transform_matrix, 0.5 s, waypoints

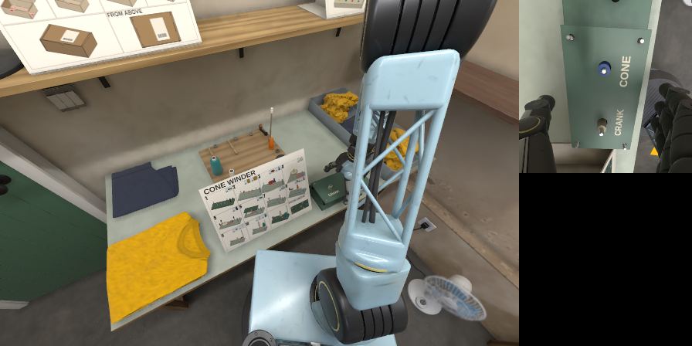R 530 -112 856, 0 0 -100, -87 -49 0, 152, tips 0 -91 176, 30 88 178, 0 88 178, -30 88 178. Base. Camera 13 210 1595, 59 5 -81, 9 -100 0
matrix: 0.489 -0.872 -0.003 0.530 -0.872 -0.489 0.001 -0.112 -0.002 0.002 -1.000 0.856; gripper: 0.152; thumb: 0.000 -0.091 0.176; index: 0.030 0.088 0.178; middle: 0.000 0.088 0.178; ring: -0.030 0.088 0.178
base: 0.000 0.000 0.000

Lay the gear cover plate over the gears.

matrix: 0.489 -0.872 -0.003 0.539 -0.872 -0.489 0.001 -0.124 -0.002 0.002 -1.000 0.837; thumb: 0.000 -0.090 0.176; index: 0.030 0.089 0.178; middle: 0.000 0.089 0.178; ring: -0.030 0.089 0.178
base: 0.000 0.000 0.001
